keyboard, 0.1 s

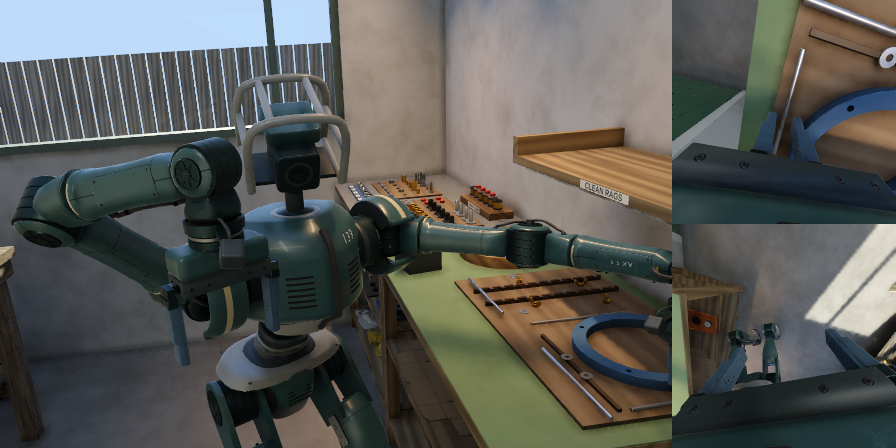R -151 309 594, 0 100 0, -80 0 -59, 110. L 565 570 822, 0 100 0, -16 0 99, 22. Base. Camera 623, -2 28 96, 100 7 0

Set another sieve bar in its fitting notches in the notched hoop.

B -1 0 0.0
